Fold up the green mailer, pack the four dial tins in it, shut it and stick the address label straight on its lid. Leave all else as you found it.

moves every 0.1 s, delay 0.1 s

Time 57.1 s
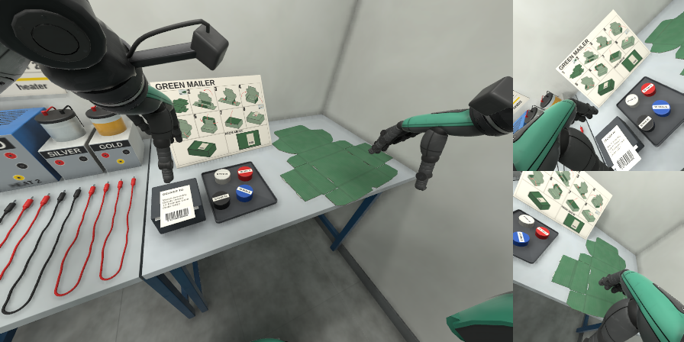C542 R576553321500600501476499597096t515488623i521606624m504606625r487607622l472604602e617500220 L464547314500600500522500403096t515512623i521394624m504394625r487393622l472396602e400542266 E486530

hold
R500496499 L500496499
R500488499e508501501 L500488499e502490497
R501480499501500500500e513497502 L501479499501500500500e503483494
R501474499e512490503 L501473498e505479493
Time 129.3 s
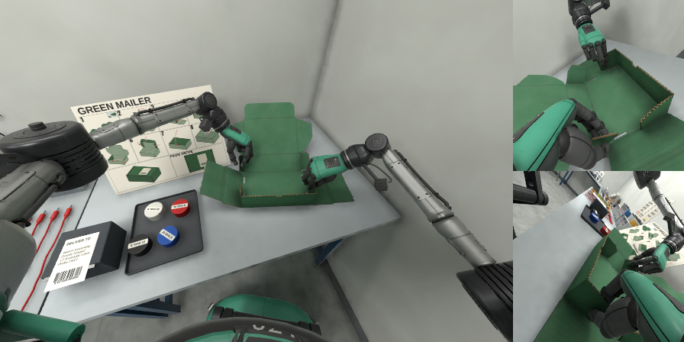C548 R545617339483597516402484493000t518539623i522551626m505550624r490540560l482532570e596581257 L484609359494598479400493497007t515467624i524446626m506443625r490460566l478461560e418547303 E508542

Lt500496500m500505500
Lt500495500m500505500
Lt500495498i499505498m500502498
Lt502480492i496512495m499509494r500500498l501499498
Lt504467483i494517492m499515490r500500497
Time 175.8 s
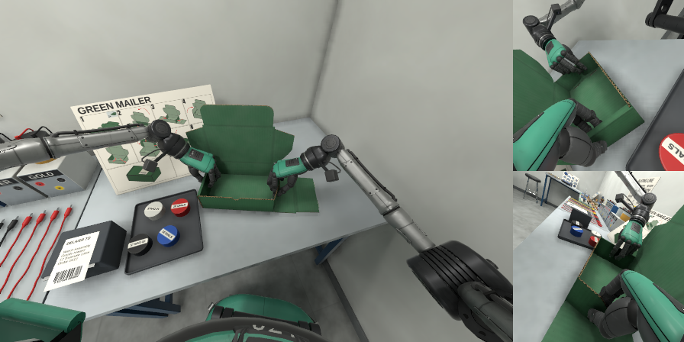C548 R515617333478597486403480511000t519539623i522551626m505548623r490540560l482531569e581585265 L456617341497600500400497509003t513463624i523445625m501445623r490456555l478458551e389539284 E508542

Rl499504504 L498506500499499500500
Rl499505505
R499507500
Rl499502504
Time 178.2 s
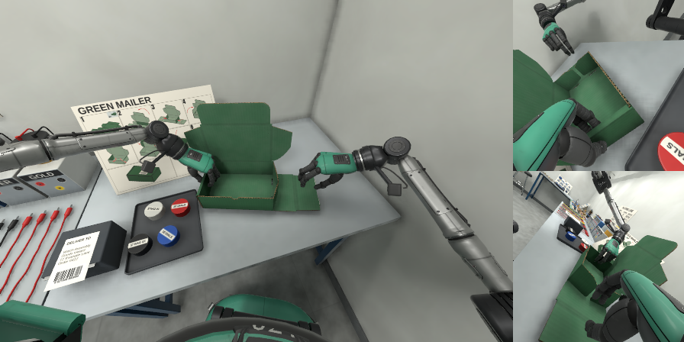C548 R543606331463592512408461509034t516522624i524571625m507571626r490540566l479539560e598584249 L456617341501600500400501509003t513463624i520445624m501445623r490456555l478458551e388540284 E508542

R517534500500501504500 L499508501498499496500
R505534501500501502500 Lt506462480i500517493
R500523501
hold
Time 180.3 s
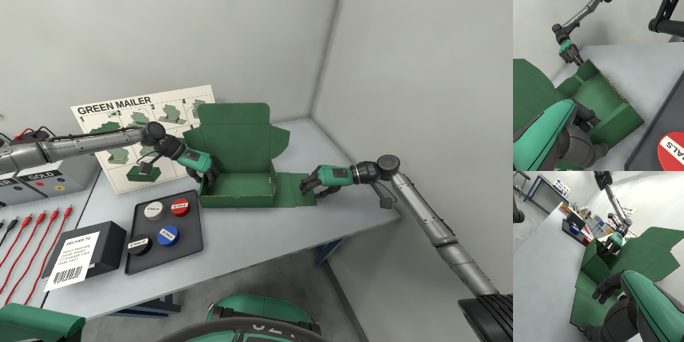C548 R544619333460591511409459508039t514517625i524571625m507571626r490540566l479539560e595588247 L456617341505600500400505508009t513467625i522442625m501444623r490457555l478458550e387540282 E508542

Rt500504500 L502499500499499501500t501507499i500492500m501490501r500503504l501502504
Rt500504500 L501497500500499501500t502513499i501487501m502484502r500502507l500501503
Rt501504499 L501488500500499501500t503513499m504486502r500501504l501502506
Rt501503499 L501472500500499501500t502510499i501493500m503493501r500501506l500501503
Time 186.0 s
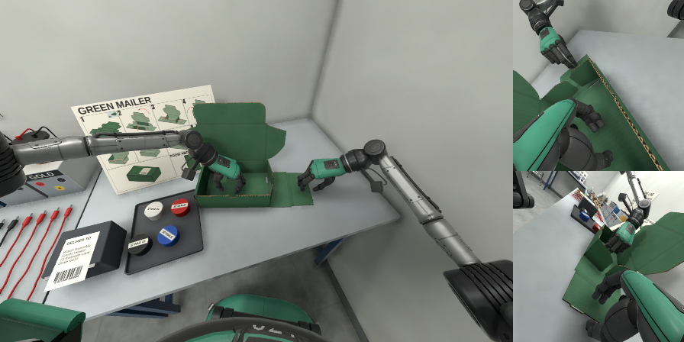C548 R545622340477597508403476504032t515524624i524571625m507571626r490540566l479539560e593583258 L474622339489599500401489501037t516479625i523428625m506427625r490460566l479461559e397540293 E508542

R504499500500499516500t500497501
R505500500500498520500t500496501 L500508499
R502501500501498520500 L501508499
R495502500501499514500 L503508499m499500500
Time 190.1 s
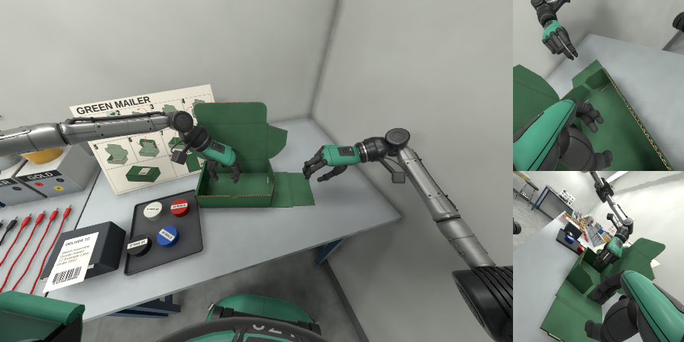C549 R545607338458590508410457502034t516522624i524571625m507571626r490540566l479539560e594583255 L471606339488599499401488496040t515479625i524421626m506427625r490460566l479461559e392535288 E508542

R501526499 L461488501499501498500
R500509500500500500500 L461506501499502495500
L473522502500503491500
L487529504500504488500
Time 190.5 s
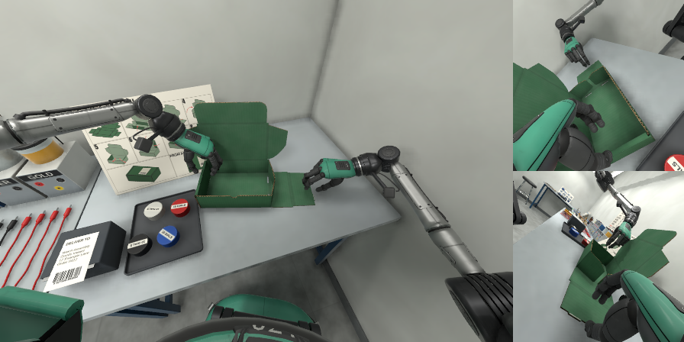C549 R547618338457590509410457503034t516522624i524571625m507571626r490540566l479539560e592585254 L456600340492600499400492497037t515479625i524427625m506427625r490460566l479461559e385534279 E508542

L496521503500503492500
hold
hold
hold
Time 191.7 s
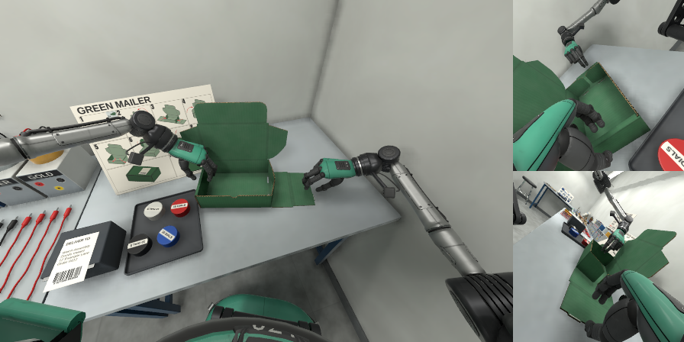C549 R546617338457590509410457503034t516522624i524571625m507571626r490540566l479539560e592585254 L453608341503600499400503500037t515479625i524427625m506427625r490460566l479461559e384537278 E508542

R500509500 L500523499501500503500
L500522499501500504500t500495500e504503505
L500514499t499497500i500505500m500505500e504499506
R500500499 L500508500500500502500t499497500i500505500e502499503
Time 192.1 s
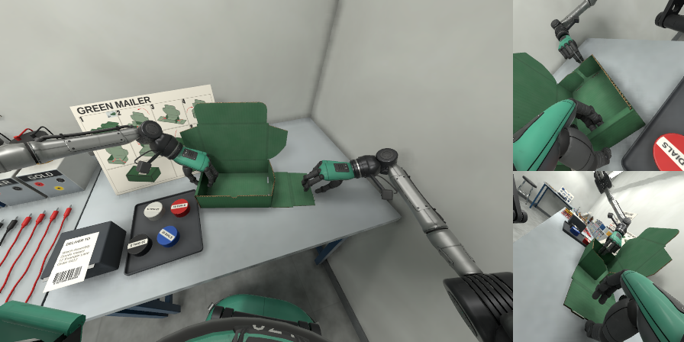C549 R547620338457590509410457503034t516522624i524571625m507571626r490540566l479539560e592586254 L453615341500600500400500501027t516474624i524432625m506432625r490460565l479461559e386539280 E508542

L499509499499500503500t500496500i500505500m500505500
Lt500496500i500505500m500505500
Lt500496500i500505500m500505500
L498507499t500496500i500505500m500505500
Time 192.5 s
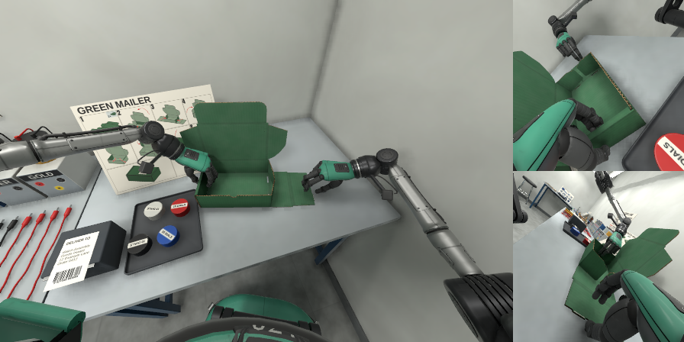C548 R546620338457590509410457503034t516522624i524571625m507571626r490540566l479539560e592586254 L453616342497600501400497500017t515470624i524439625m506438625r490460562l479461559e386538281 E508542

Lt500496500i500505500m500505500
Lt500496500i500505500m500505500
Lt500498500i500505500m500505500
Lt500501500i499506500m500505500
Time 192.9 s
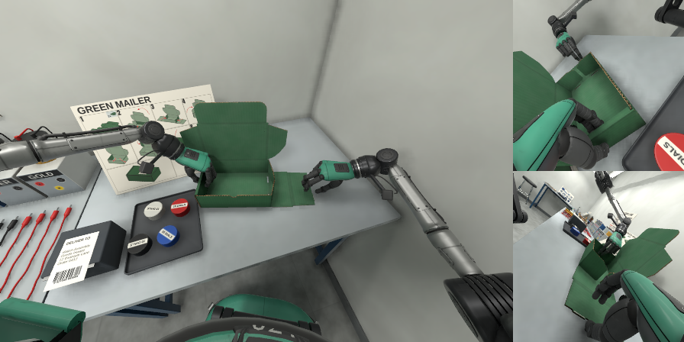C548 R546620338457590509410457503034t516522624i524571625m507571626r490540566l479539560e592586254 L453616342497600502400497501008t515467625i524444626m506444625r490460562l479461559e386538281 E508542

Lt501486495i498506497m500506497r500500503l500500499
L498507499498500497500t503471488i496513494m499512493r500499501l500500498
L497507499498500495500t505460480i495518490m498517489r500499498l501500497
L496507499498500493500t505461480i496517491r500499498l501499497
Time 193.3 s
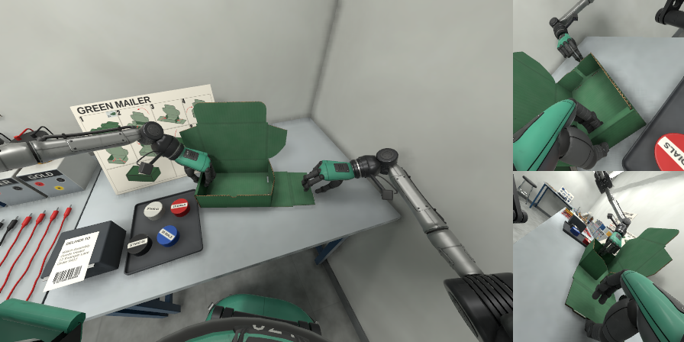C548 R546620338457590509410457503034t516522624i524571625m507571626r490540566l479539560e592586254 L453616342500600501400500501004t515466624i523447625m507447625r490459561l479461558e386539281 E508542

L497506498498500493500t505461479i496517491r499499498
L498506498498500493500i493516492r499499498l501499498
L499506498499500493500t505461480r499499498l500500498
Li499518492r500500498l500500498
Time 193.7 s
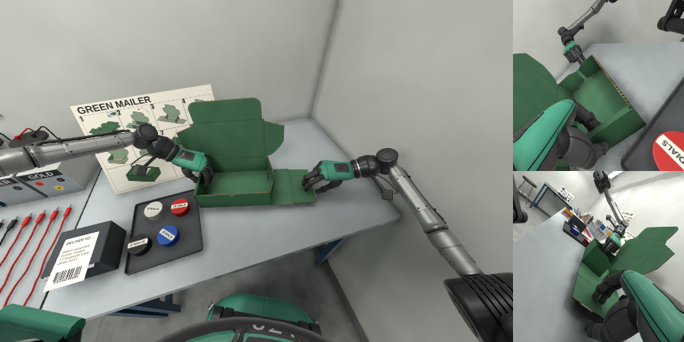C548 R546620338457590509410457503034t516522624i524571625m507571626r490540566l479539560e592586254 L453616341510600501400510501003t515465624i520447625m507447624r490457558l479460555e385540279 E508542

hold
Lr500500498l500499498
L499506498499500499500
hold
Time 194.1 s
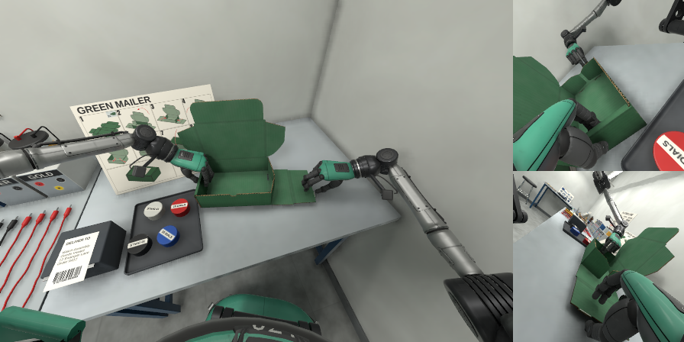C549 R546620338457590509410457503034t516522624i524571625m507571626r490540566l479539560e592586254 L453616342512599501401512501003t515464624i523446625m507446625r490456556l478460553e384541278 E508542

Lm497517490l500499499
R500500502500500501500 L500507498499500498500
R501500507500498505500 L499507498499500494500
R502500510501497508500 L498507498499500490500
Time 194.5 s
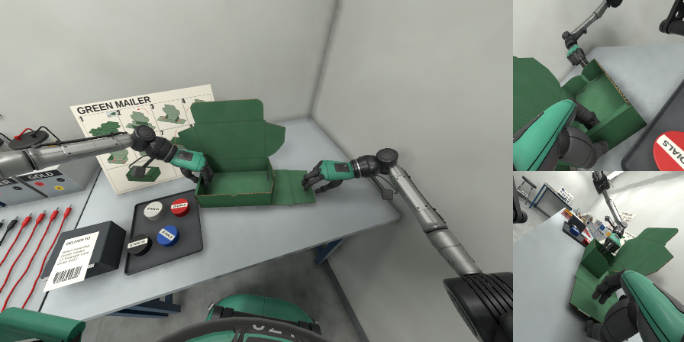C548 R547620338456589509411455503034t516522624i524571625m507571626r490540566l479539560e592586254 L453616342514599501401514501003t515464624i523446625m507446625r490456556l478459552e384541278 E508542

R501499508501498506500t499500500 L498507498499500492500
R500500503500499503500 L500507498499500496500
hold
hold
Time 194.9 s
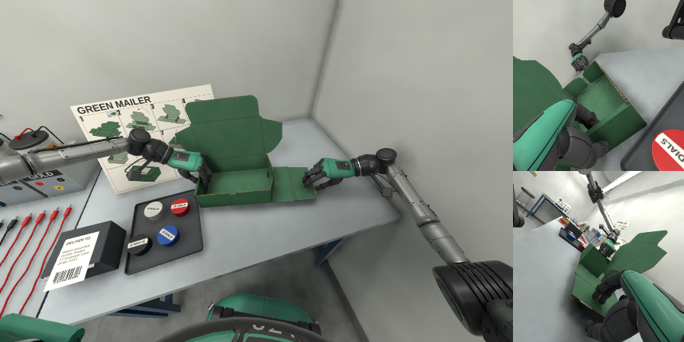C548 R547619341449585508414448500034t515522624i524571625m507571626r490540566l479539560e589585259 L453616342522597502402522501003t516464624i523446625m507446625r490456556l478458552e384542277 E508542

hold
hold
R501501501
Lt504463480i497518491m497518489
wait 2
R489501501 Li498519490
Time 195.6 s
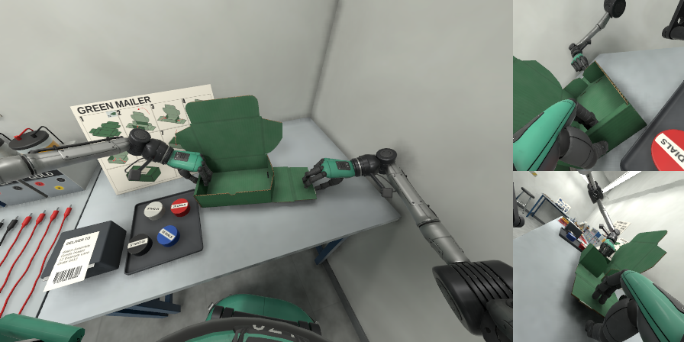C548 R547619341449586508414449500034t515522624i524571625m507571626r490540566l479539560e589585259 L453616342522598501402522501003t515464624i520446625m507446625r490456556l478458552e384542277 E508542

R478501502500499500500
R476501500e495502501
R481500499 L500507498i495517492
R490501499t501500500
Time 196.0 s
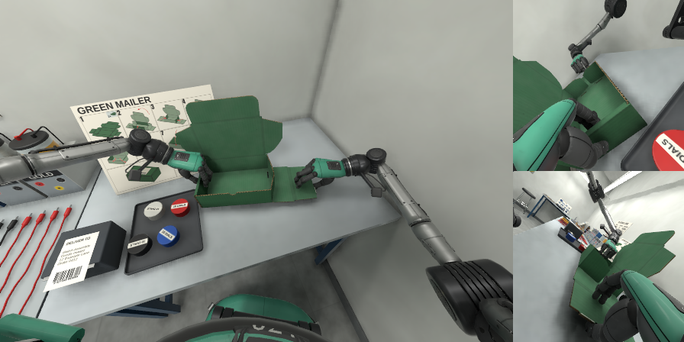C548 R539620341449586508414449499035t514522624i524571625m507571626r490540566l479539560e587586259 L453616342522597502403522501003t516464624i526447625m507446625r490456556l478458552e384543277 E508542

R495501500 Lt503463481i494515493
L500507498498500499500
hold
L500507498498500500500t502471488i496512495m498513493
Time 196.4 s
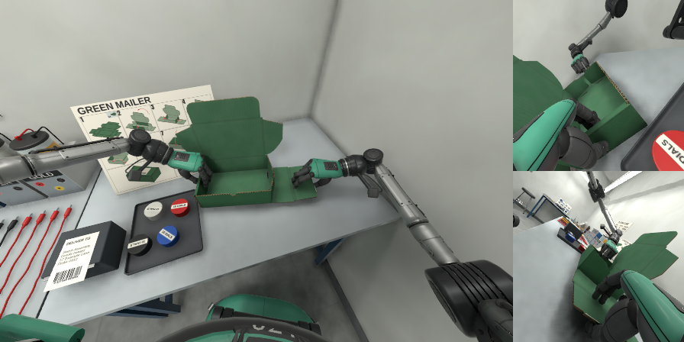C548 R538620341449586508414449499035t514521624i524571625m507571626r490540566l479539560e587586259 L453616342522597502403522500003t515464624i525446625m507446625r490456556l478458552e384543277 E508542

R501501501t501502500m499500499 L501505498498500503500t501490497i499504499m499505498
R504501502 L502503498499499506500t500501500i501500500m501500500
L502501499499499507500t501501500i501499500m503499500
R502500501 L501499499499499508500t501502499i501498499m501499499
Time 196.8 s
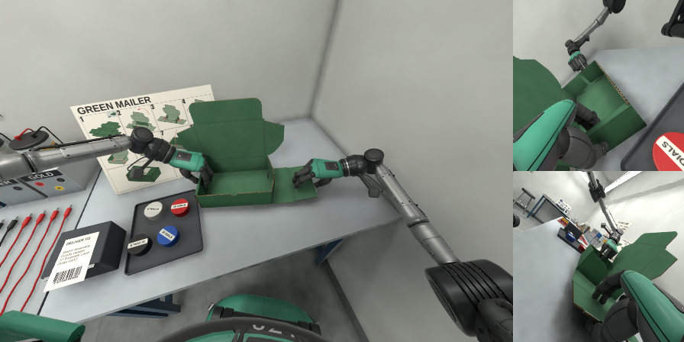C549 R539620341449585508414449499033t515524624i524571625m506571625r490540566l479539560e587586259 L453616341516599501401516500006t515466624i525445626m506445626r490456555l478458551e384542277 E508542

Rm501500501 L502497499499499508500t501502499i501498499m501498499
Rt500499501 L502494500500498507500t500505500i501493500m501493500r500500502l500501501
R500500499500499500500 L502492500500499505500t500511500i500488500m500487500r500503503l500500503
Rt500498501 L500490500t500513501i499486500m500485500r500501505l501502505
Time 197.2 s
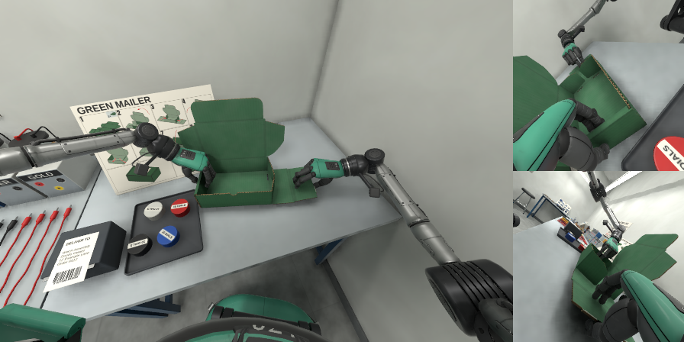C549 R539620341449586508414449499032t516524624i524571625m507571625r490540566l479539560e587586259 L453615341505600500400505498014t515470623i527440625m507440625r490457556l477459552e385540278 E508542

R500500500 L500481500500500501500t500508501i498490500m499490500r500502507l501501503
L501470500500499503500t500502500i498495500e497488497
L504464497499497509500t500499500r500500503l501500502e499483500
Rt499497500 L509466495499495514500r500500502
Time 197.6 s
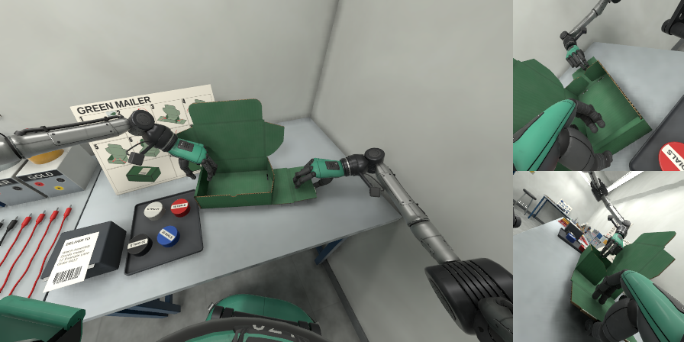C549 R539620341449586507414449499033t516523625i524571625m507571626r490540566l479539560e587586259 L454605341500600500400500497036t515479624i524428625m506428625r490459563l478460556e384537277 E508542

L523479497499496510500r500500502
L536496500l500500502
L539516501r500501501
L534533501
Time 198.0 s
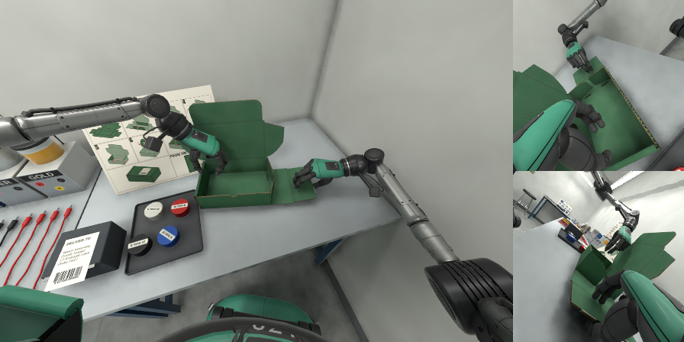C548 R539620341449585507414449498033t515523625i524571625m507571626r490540566l479539560e587586259 L464599340488599499401488493035t515479624i524428625m506428625r490459565l478460558e387532282 E508542

Rt499497499 L521545501e516511517
L510549500501500500500l501501501
L503542500
L500531500
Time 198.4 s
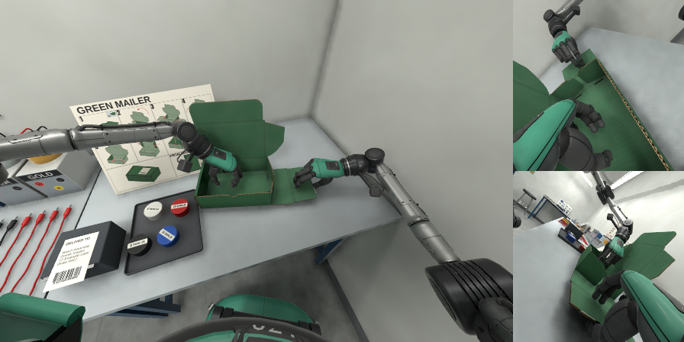C549 R539620341449586507414449499034t515522624i524571625m507571626r490540566l479539560e587586259 L472617340488599498401488493035t515479624i524428625m506428625r490460566l479461559e394537290 E508542

Rt499498501 L500516500
hold
Rt500499501 L498506499i500497501m500498501
Li500496501
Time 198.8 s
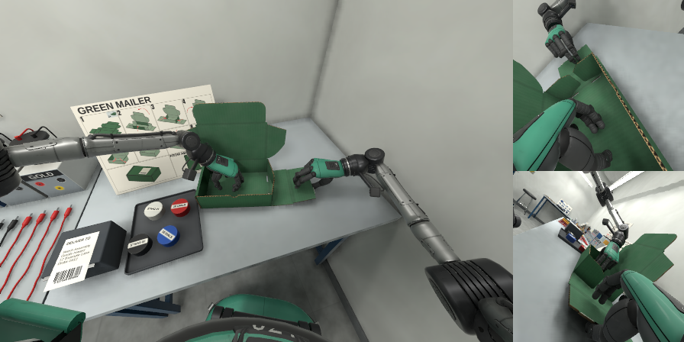C548 R539619341449585507414449498035t514521624i524571625m507571626r490540566l479539560e587586259 L473622340489599499401489492033t515479624i524431624m506430625r490460566l479461560e396540291 E508542

R499500500500500499500 Li500495502m500497501
R496492499500500496500t501499501
R491481497500500493500 Li500494502m501496501
R485468497500499492500t501501500
R478460499499498493500t501503500 Li500492501
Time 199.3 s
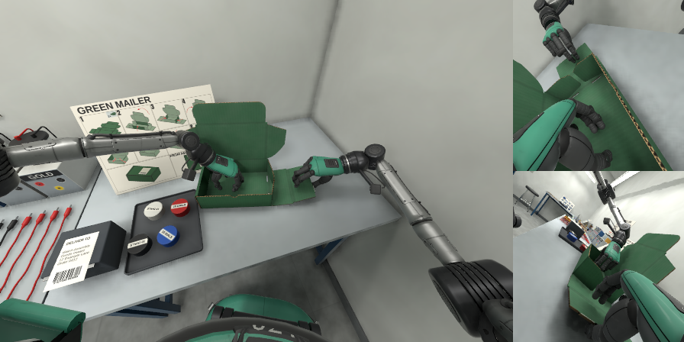C548 R537616340454588507411454498037t514519625i524571625m507571626r490540566l479539560e588585258 L473622340490599499401490492034t515479624i524431625m506428625r490460566l479461560e396540291 E508542

R470459500499497495500t502504499 Lm500497501
R464462499500496497500 Li500491501
R458470499t501504499
R454478499t501504499 Li500490502
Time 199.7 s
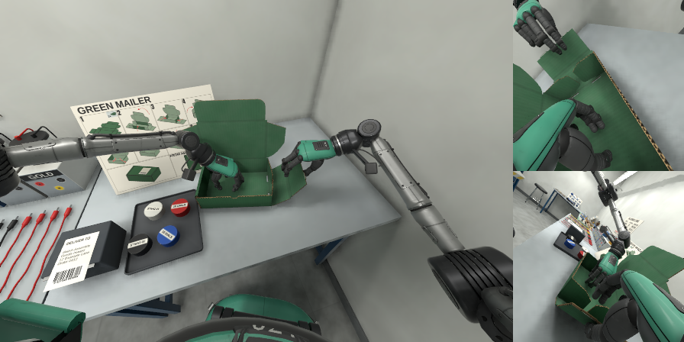C548 R526599339461592505408461495036t515520625i524571625m507571626r490540566l479539560e587582264 L473622340490599499401490492035t515479624i523430625m506427625r490460566l479461560e396540291 E508542

R451486499500500502500t500504500 L498506500m500498502
R456492500500500504500 Li500490502
R491493501t500503500 Li500489501
R531491502 Li501489501m500499501
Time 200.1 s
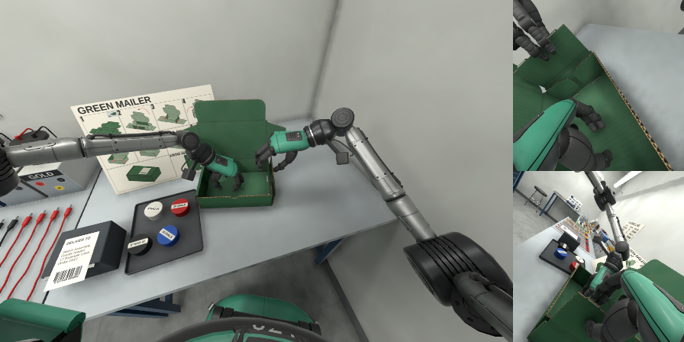C548 R506592339459591505409459494034t515522624i524571625m507571626r490540566l479539560e579582269 L473622340490599499401490492035t515479624i523430625m506427625r490460566l479461560e396540291 E508542

R549492503
R550496503e523492493
R548498503 Lm500499501
R545497504t500499500
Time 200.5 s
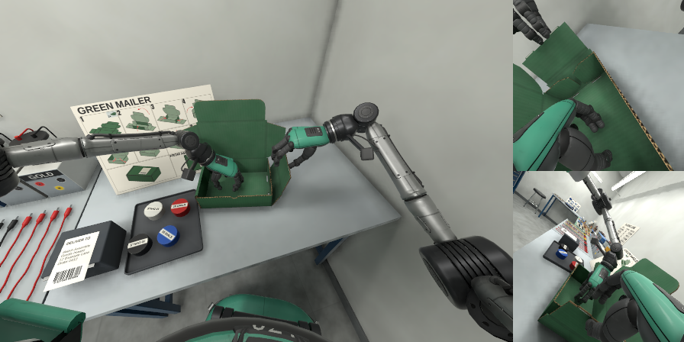C548 R522589339458591505409458494032t515524624i524571625m507571626r490540566l479539560e587580266 L473622340490599500401490492036t515479624i523428625m507427626r490460566l479461560e395540291 E508542

R528499503 Li501490501
R510500502
Rt500499500
Li501489501
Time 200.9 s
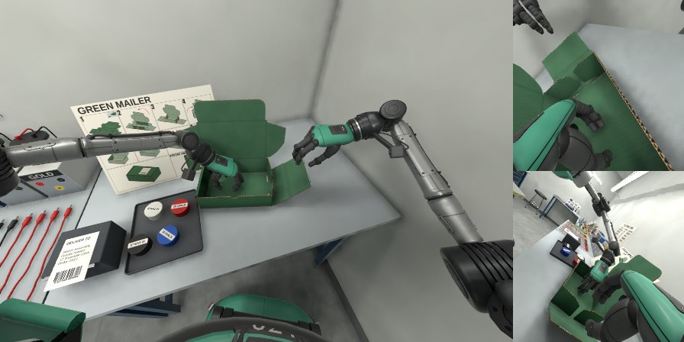C548 R535588340458590505410458494033t515523624i524571625m507571626r490540566l479539560e591578265 L473622340490599500401490492036t515479624i523428625m507427626r490460566l479461560e395540291 E508542

hold
Lm499500500
R506503501 Li502490501
R517508501500502499500
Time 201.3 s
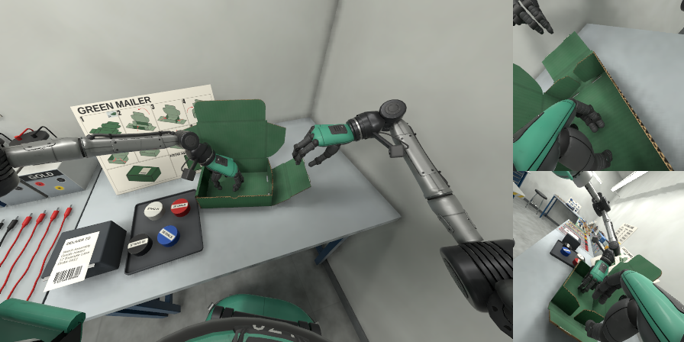C548 R535588340458591505409458494033t515523624i524571625m507571626r490540566l479539560e591578265 L473622340490599500401490492036t515479624i523428625m506427625r490460566l479461560e396540291 E508542

R525512501500504498500
R528514501500504497500
R529521502500503497500
R529532502499503496500
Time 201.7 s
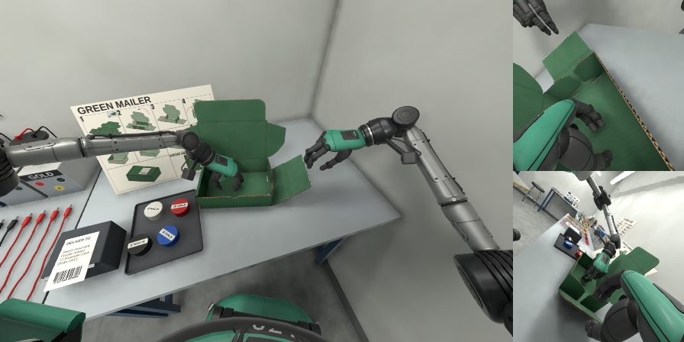C548 R546593340461592507408461499034t515523624i524571625m507571626r490540566l479539560e595578261 L473622340490599499401490492036t515479624i524427625m506427625r490460566l479461560e396540291 E508542

R521541501
R505545500500501498500 Li500490501m501500500
R485534500501499501500 Li500490502
R467510501502495507500
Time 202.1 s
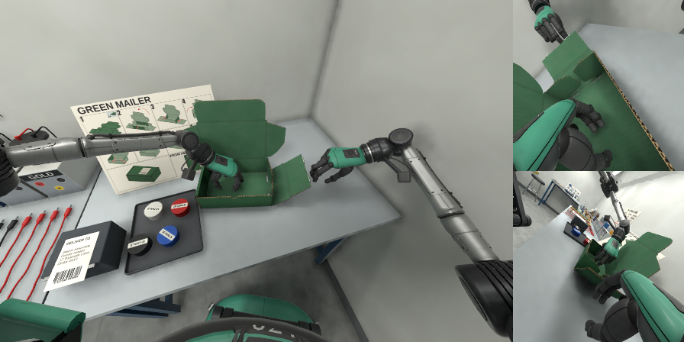C548 R551611340464593507407464501034t515523624i524571625m507571626r490540566l479539560e595581258 L473622340490599499401490492036t515479624i524428625m506428625r490460566l479461560e395540291 E508542

R457490502502494510500
R456479502503495510500
R456478502504497508500e487504506 Li501490501
R454483502504498507500
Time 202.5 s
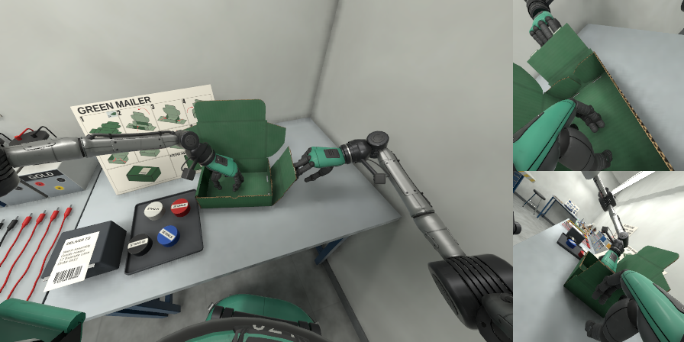C548 R533606340451587508413452492033t515523624i524571625m507571626r490540566l479539560e588584261 L473622340490599499401490492036t515479624i524428626m507427625r490460566l479461560e396540291 E508542

R455491502505499504500
R457500501506500500500m499501499
R463506501507502495500
R471512502507503491500m499503500
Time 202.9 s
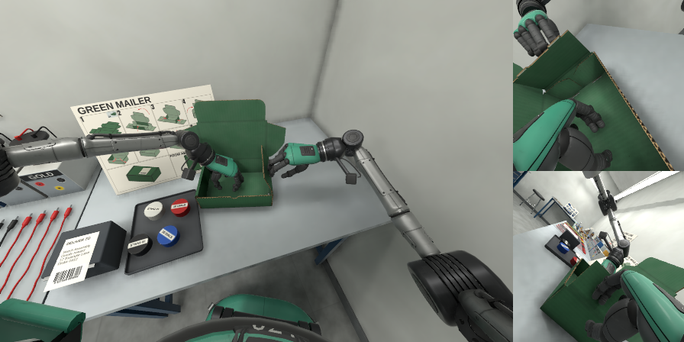C548 R514603341449585514414450487031t515523624i523567624m506570625r490540566l479539560e581587262 L473622340490599499401490492036t515479624i524428626m507427625r490460566l479461560e396540291 E508542

R480517501507504487500i500507502m500501501
R489517500506504485500i501508502
R496517500506504484500i501505501
R498516501506505484500
